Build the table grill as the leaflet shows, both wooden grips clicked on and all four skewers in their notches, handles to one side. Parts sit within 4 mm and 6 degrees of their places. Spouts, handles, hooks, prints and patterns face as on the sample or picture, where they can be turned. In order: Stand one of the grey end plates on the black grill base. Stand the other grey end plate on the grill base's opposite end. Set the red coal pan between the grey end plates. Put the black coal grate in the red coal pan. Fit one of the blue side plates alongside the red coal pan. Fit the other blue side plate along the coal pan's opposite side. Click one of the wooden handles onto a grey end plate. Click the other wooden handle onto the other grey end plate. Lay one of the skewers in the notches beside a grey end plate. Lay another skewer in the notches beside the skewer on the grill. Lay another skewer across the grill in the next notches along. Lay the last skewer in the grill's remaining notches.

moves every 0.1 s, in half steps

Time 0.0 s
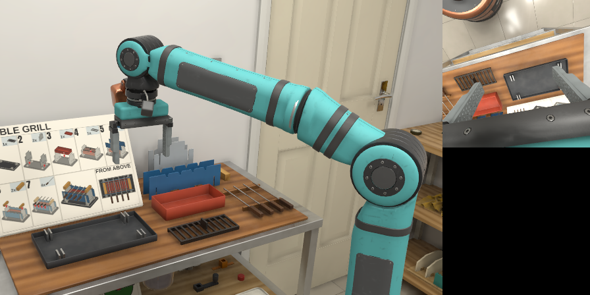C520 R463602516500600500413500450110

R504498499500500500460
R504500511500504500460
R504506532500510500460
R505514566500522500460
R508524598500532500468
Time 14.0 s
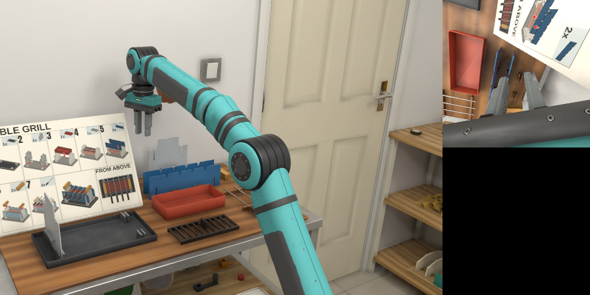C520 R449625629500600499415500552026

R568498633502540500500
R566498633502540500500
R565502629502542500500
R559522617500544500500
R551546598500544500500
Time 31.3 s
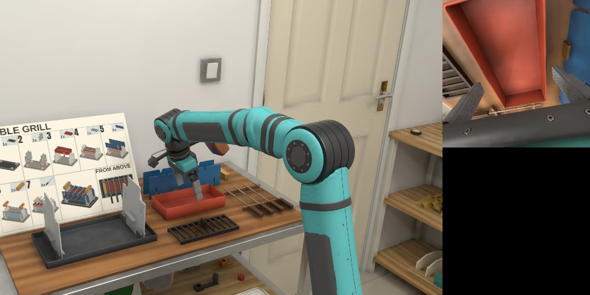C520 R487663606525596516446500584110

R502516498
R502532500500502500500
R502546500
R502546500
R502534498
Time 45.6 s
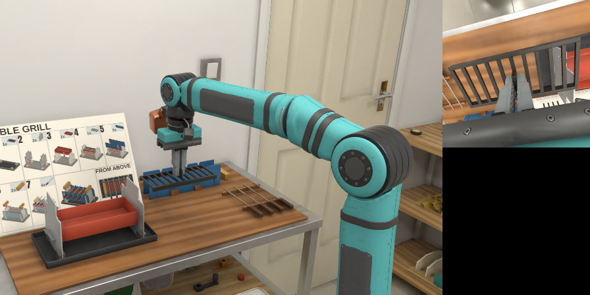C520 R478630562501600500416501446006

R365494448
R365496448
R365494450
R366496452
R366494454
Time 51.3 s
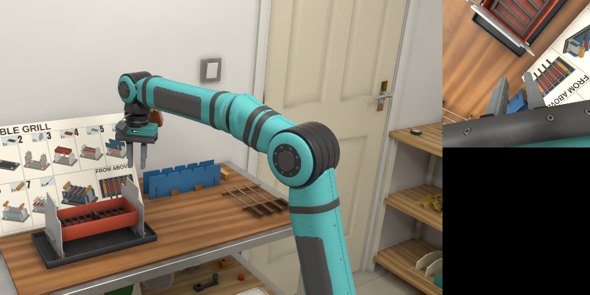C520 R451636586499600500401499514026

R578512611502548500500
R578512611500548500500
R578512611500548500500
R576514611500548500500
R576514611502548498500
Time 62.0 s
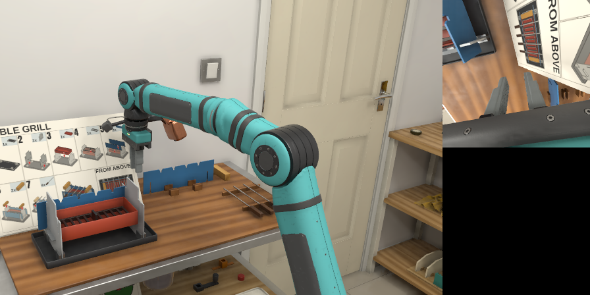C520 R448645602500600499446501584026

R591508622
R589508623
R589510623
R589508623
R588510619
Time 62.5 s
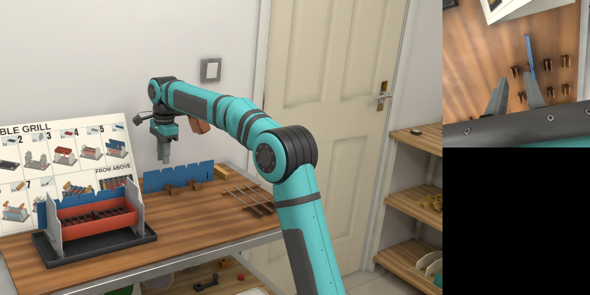C520 R466647627500600499446501584026

R582514612
R567522588
R545534560
R525534532
R511524512
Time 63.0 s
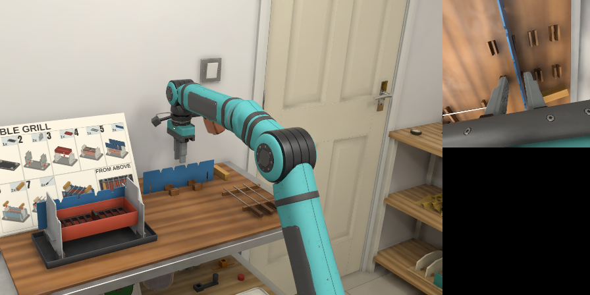C520 R477653642500600499446501584026

hold
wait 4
R500498498
R499498496
hold
hold
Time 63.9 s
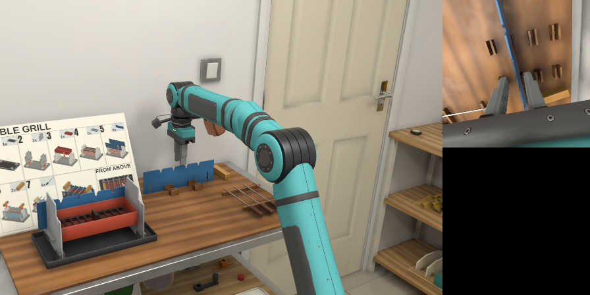C520 R477654642501600500446501584026

hold
R500516498500500502500
R500534498
R502546498
R502546498
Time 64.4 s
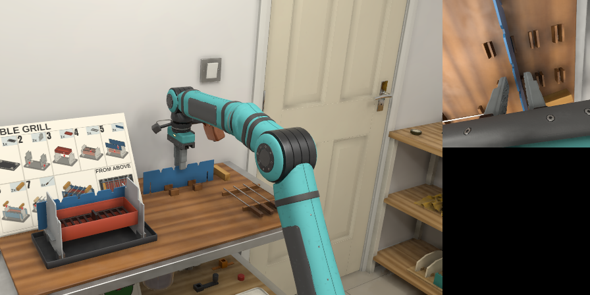C520 R477659642500600500446500584026

R502532498
hold
hold
hold
hold
R502498500500500500474
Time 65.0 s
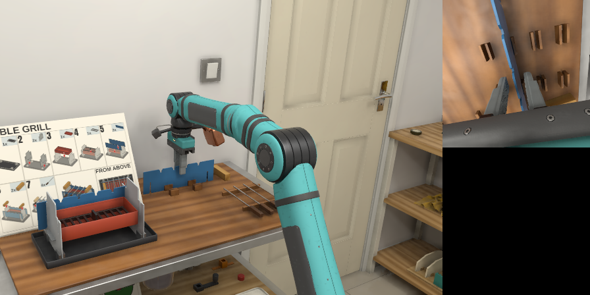C520 R477663642500600500446500584026

hold
hold
hold
R502486498
R502464498
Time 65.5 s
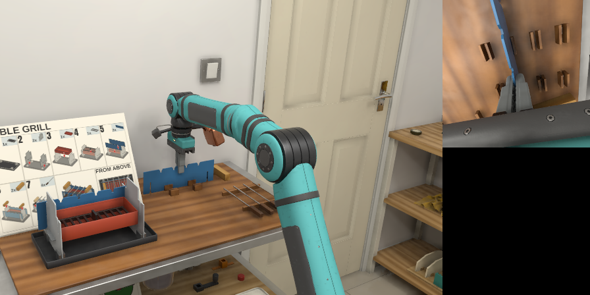C520 R477663642500600500446500584003

R501430496
R503392493
R505376483
R507384466
R507404437
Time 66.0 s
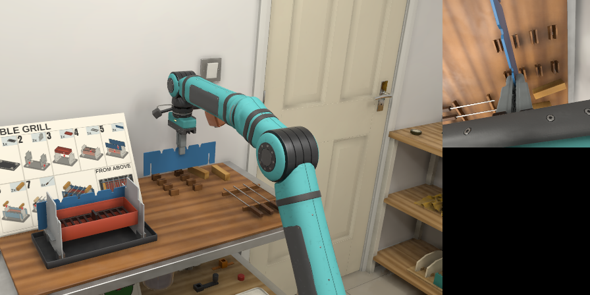C520 R477643639500600500446500584003

R503422407
R492432383
R478440372
R464446366
R454450367
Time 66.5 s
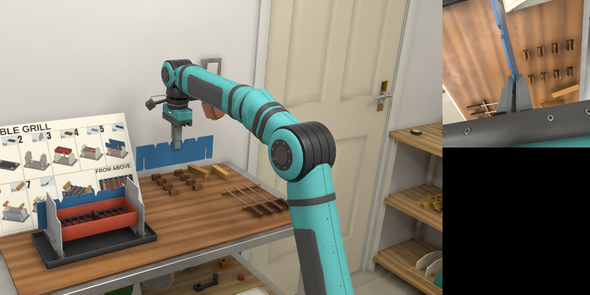C520 R474631616500600500447500584003

R448450368
R444452369
R440454369
R437456370
R435456372
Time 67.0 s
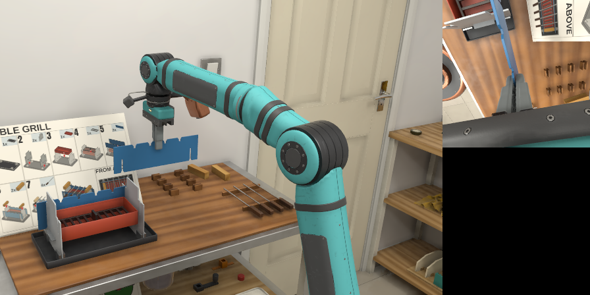C520 R462623590500600500447500584003

R435458372
R435458372
R435456371
R435456372
R435456372
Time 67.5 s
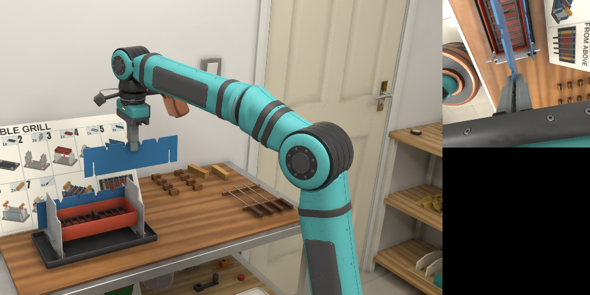C520 R448615564500600500447500584003

R435458372
R435462372
R439480384
R449510402
R465550430
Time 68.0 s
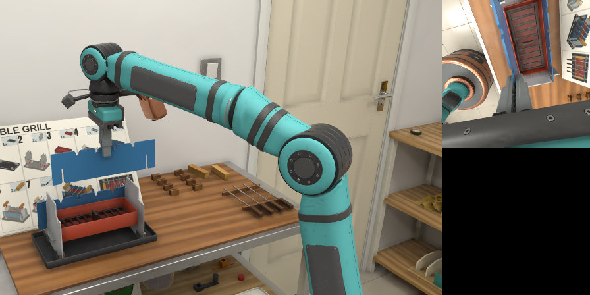C520 R436612541500600500446500584003

R479588459
R492602481
R498590492
R503562495
R504530497
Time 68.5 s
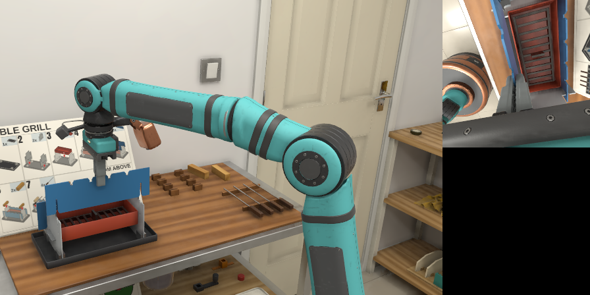C520 R434630537500600500446500584003

hold
hold
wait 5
R504494501
hold
hold
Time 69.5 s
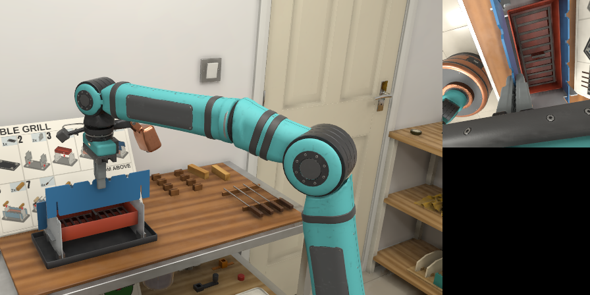C520 R434631538500600500446500584003

hold
hold
R502504500
R502518500
R502532500
R502542500
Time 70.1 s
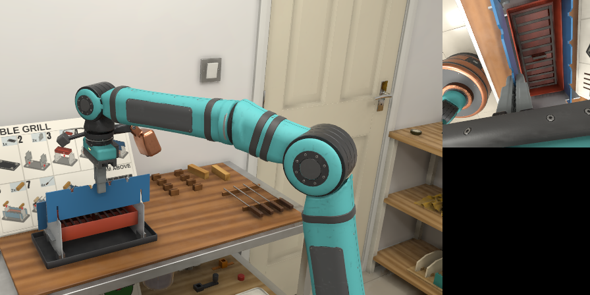C520 R434635538500600500446500584003

R502552500
R504564499
R504570499
R504570499
R504556499
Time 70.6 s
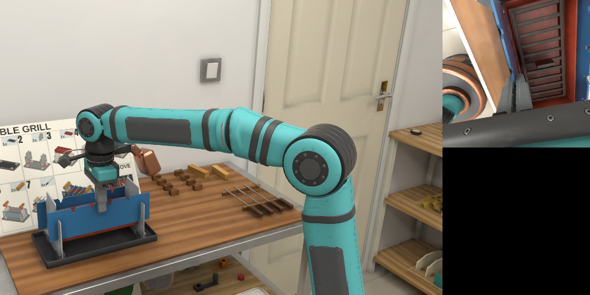C520 R434649538500600500446500584003

R502540500
R504520499
hold
hold
hold
R502500500500500500514
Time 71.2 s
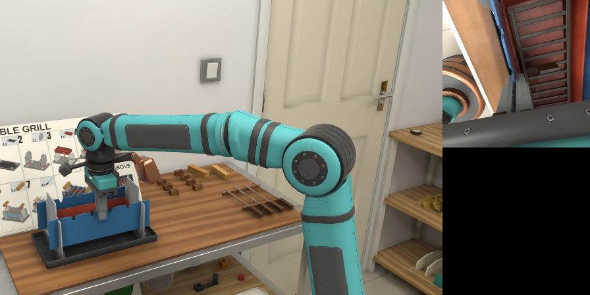C520 R434653538500600500446500584003

hold
hold
hold
R504486499
R504464497
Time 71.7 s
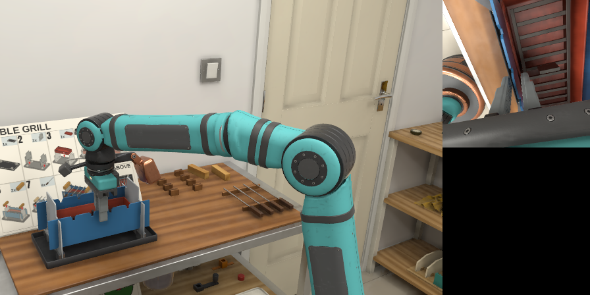C520 R434653538500600500446500584017

R504432499
R502398500
R508384511
R518390529
R536420558
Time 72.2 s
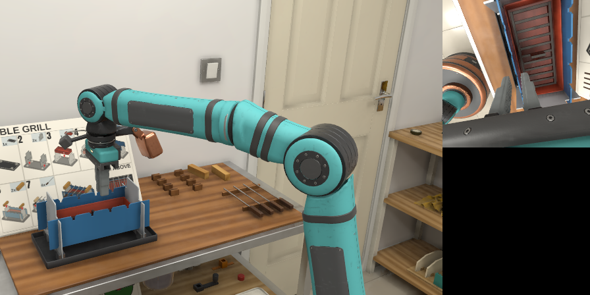C520 R435634540500600500446500584017

R553458587
R565492609500500500540
R574512620500500500540
R576520623500500500540
R577522625502500500540
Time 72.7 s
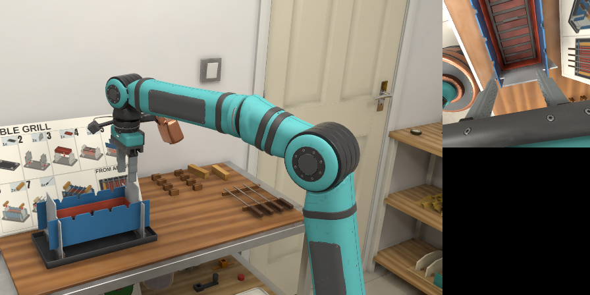C520 R448633562500600499446500584073

R577524625502500500540
R577524625502500500527
R577524625
R577524625
R575524625
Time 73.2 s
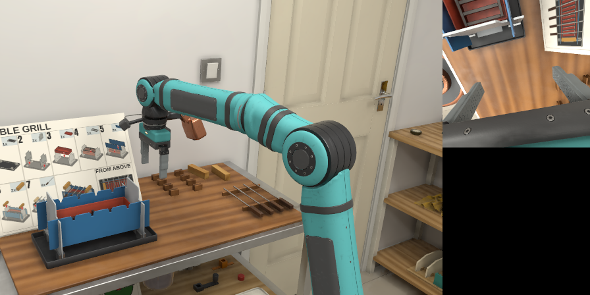C520 R463638588500600499446500584110

R575524625
R575524625
R575524625
R577524625
R575524625
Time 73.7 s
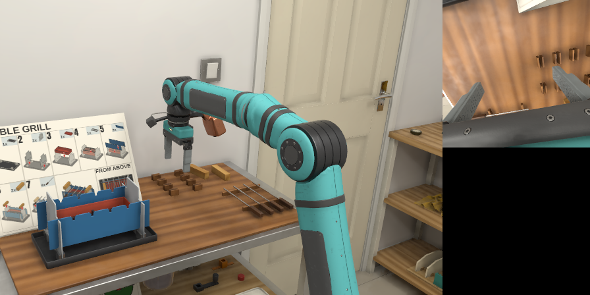C520 R478644613500600499446500584110

R574524624
R574524624
R574526624
R574524624
R574526624
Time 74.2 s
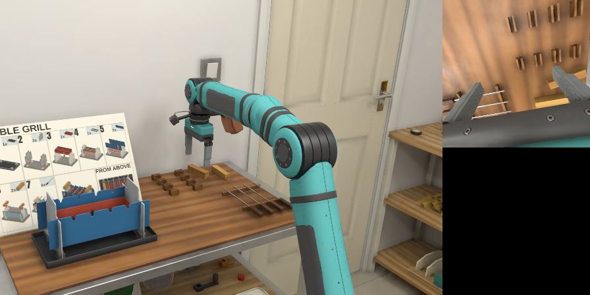C520 R493649638500600499446500584110

R574524624
R574524624
R574526624
R568538615
R559558600
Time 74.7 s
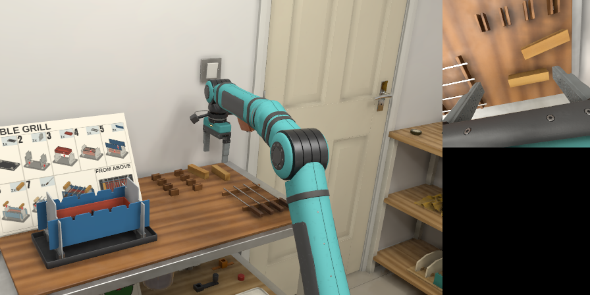C520 R507655663500600499446500584110

R546570574
R527570543
R514552520
R503530504
hold
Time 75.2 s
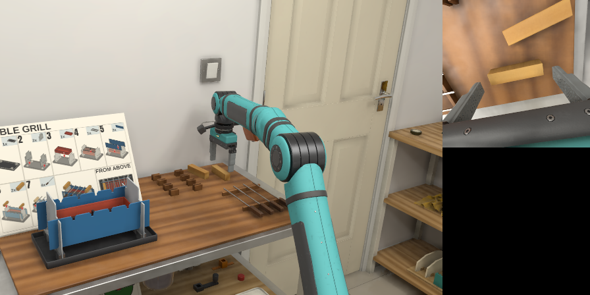C520 R512667671500600500446500584110

hold
R500498498
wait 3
R497496496
R495496497
hold
hold
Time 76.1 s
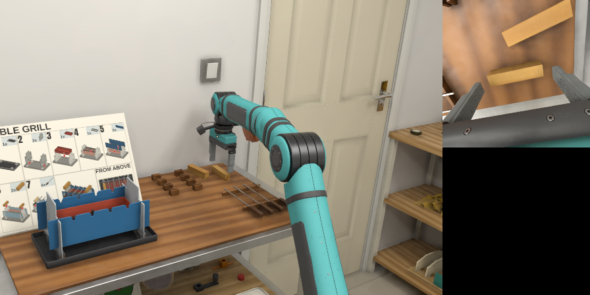C520 R512667671500600500446500584110

hold
R499516496
R501534494
R501546494
R501546496500502498500
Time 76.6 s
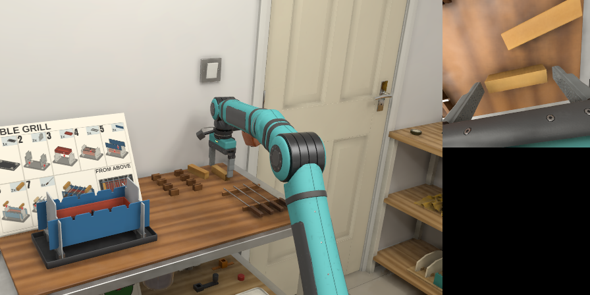C520 R512673671500600500446500584110

R500530498
R500518498
hold
hold
hold
R500496498500500500460
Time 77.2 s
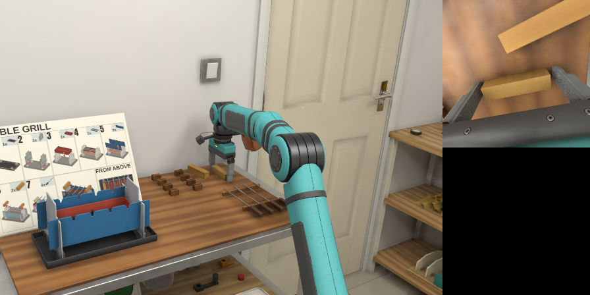C520 R512676671500600500447501585110

R500496498500500500460
R499496496500500500460
R499496496500500500490
R499492496500500500490
R499476496502500500490
R496454493
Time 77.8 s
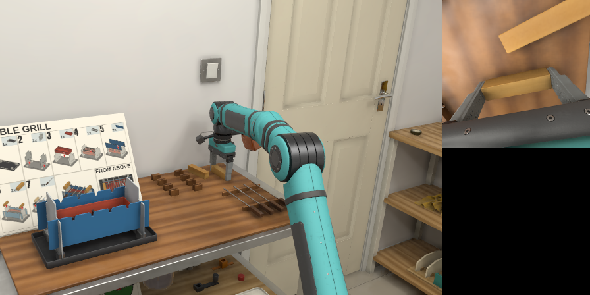C520 R512676671500600500447501585093

R487426474
R471410451
R456414423
R443426401
R436442389
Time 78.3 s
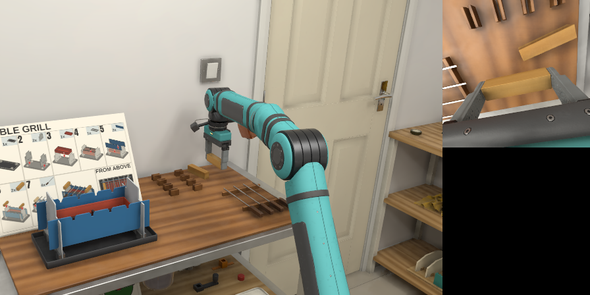C520 R506661661501600501447500585093

R433450381
R432452379
R432452379
R433452381
R433454381
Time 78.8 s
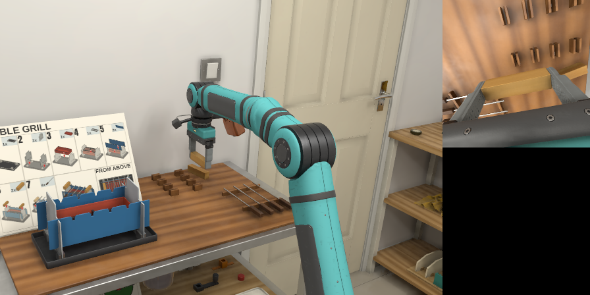C520 R492651637501600501447500585093

R433454381
R432454379498498502500
R432452379
R432452379
R433454381
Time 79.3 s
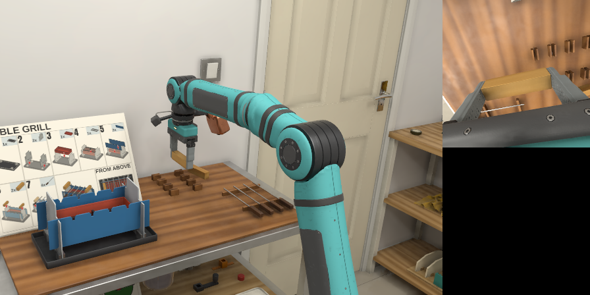C520 R478642613500600500446500584093

R433454381
R433454381
R435452381
R433454381
R435452381
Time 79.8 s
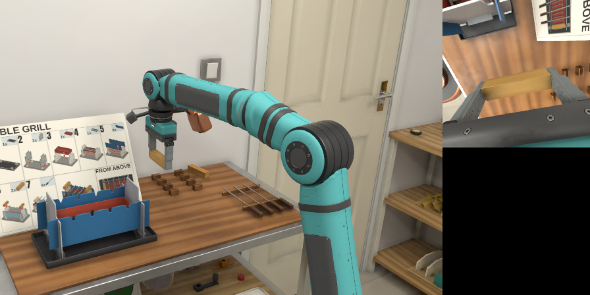C520 R464633590500600501446500584093

R435456381
R435462385
R444486397
R454514417
R471538447
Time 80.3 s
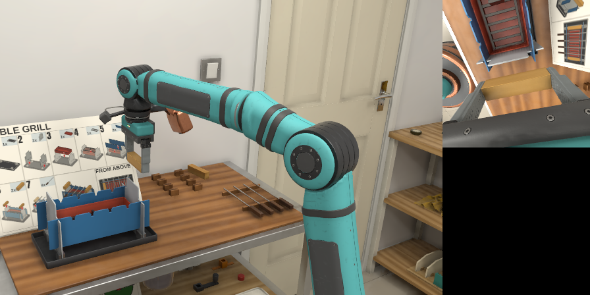C520 R451629568500600501446500584093

R486546470
R495534487
hold
hold
hold
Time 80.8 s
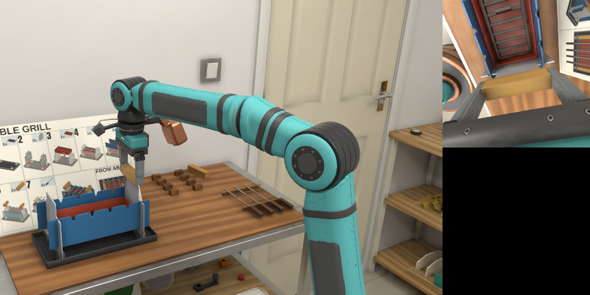C520 R449635564500600500446500584093

hold
hold
R504498499
R506498501
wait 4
R504510499
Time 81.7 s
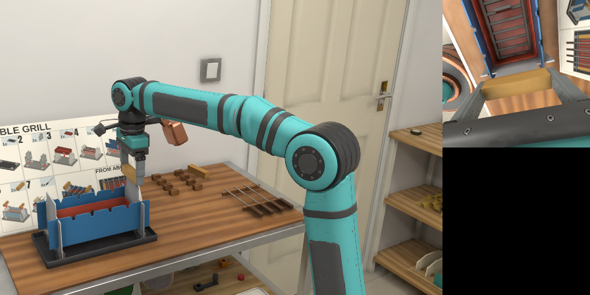C520 R449635564500600500446500584093

R504522499498502502500
R504532499
R504532499
R504528499
R504524499
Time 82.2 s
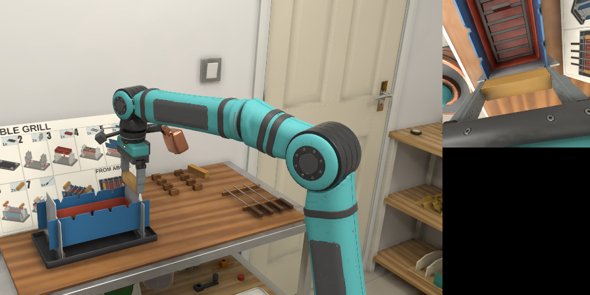C520 R450642564499600499447500585093

R504520499
R502524498
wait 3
R502514500
R502508500
R502500500
R504494499
hold
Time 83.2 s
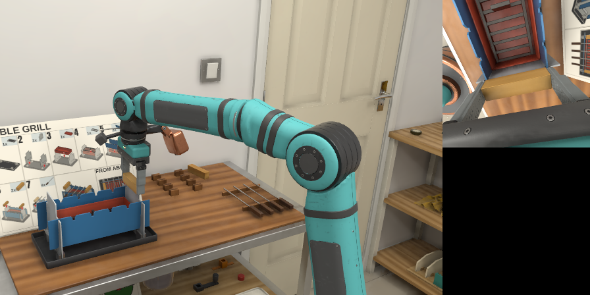C520 R450642564499600499447500585093

hold
hold
hold
R504494499500500500515
hold
hold
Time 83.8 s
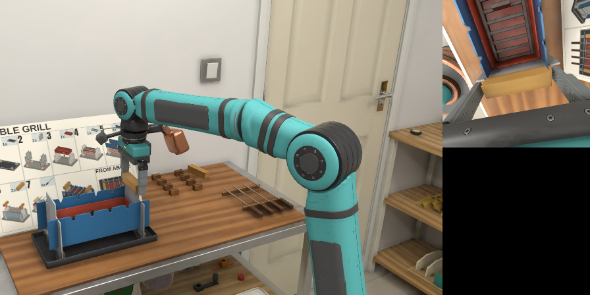C520 R450641564499600499447500585108

hold
R502494500
R502476498
R502454500
R506438509500498500500
R513436524500496500500
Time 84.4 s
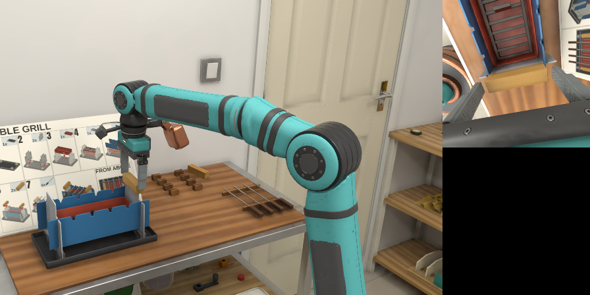C520 R450636564499600499447500585108

R523462554
R535492583500494500500
R545520607500494500500
R550532622500494500500
R553536628500494500500
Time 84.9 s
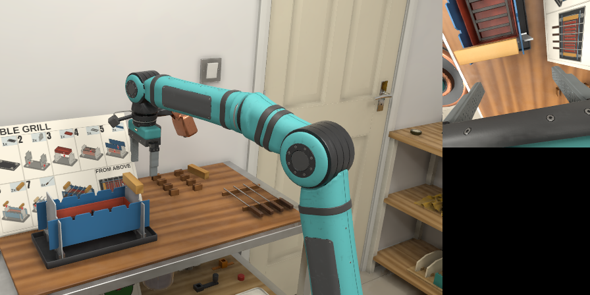C520 R456634581499600499443500582108

R555536630500494500500
R556538631502494500500
R556538631502494500500
R554538632502494500500
R553536630502494500500
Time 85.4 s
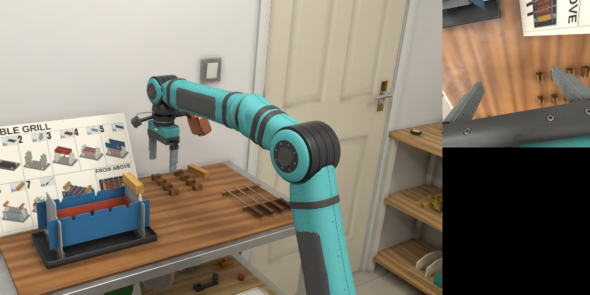C520 R467642607499600499440501580108

R553538630502494500500
R553538630502494500500
R553538630502494500500
R553538630502492500500
R553538630
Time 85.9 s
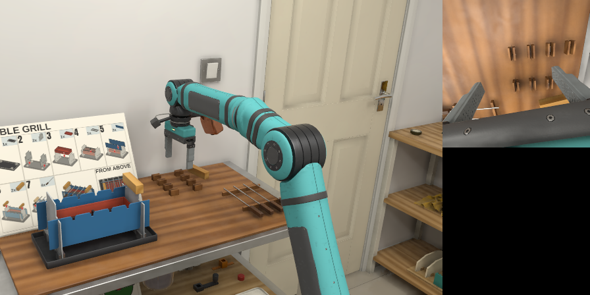C520 R477650634499600499436500577108

R553538630502494500500
R553538630502494500500
R551538628502494500500
R550540622502494500500
R545544609502494500500
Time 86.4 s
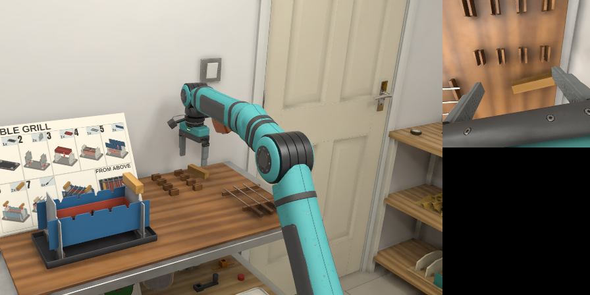C520 R488659660500600500433500574108

R533548579502494500500
R520548547
R508534521
R503516505
hold
